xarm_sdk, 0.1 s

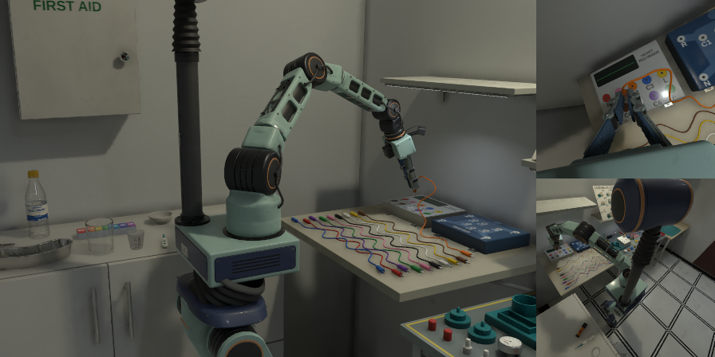R 714 254 118, 46 3 -89, -16 -98 -12, 10. Base. Camera -482 -1178 555, 41 88 -23, 91 -42 0
arm.set_servo_cartesian([714.1, 253.6, 118.0, -172.3, -26.3, -12.8])
arm.set_gripper_position(62)
base.move(0.0, 0.0, 0.0)

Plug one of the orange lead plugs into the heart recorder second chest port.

arm.set_servo_cartesian([727.3, 244.1, 113.0, -178.7, -34.0, -2.6])
arm.set_gripper_position(0)
